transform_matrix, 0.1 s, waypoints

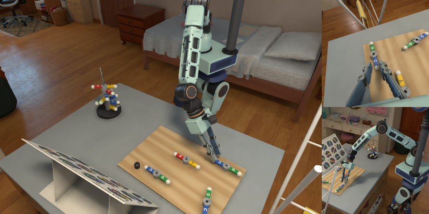R 384 536 905, -18 51 -84, 94 33 0, 26. Base. Camera 892 942 1641, -42 -66 -63, -84 55 -2
matrix: -0.281 0.943 -0.176 0.384 0.796 0.332 0.507 0.536 0.536 0.002 -0.844 0.905; gripper: 0.026
base: 0.000 0.000 0.000

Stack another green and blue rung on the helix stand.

matrix: -0.280 0.944 -0.175 0.381 0.797 0.330 0.505 0.543 0.535 0.002 -0.845 0.886
